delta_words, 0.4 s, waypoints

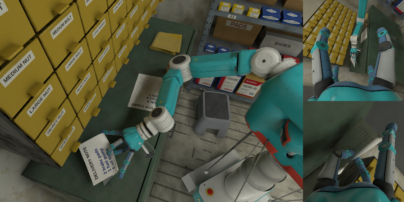R -113 669 253, -81 40 -43, -36 -92 -18, 0, tips 0 -8 121, 87 0 116, 0 5 120, -88 0 115. L 247 501 -2, -26 7 96, 92 32 23, 126, tips 0 73 123, 73 0 123, 0 -73 123, -73 0 123. Camera 1545, 4 81 58, 100 -4 0

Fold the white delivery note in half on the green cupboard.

R right 9 down 30 away 4 tipaway 2 tipright 4 open 1t500501499i501500499m500499500r500500500 L right 0 tipaway 0
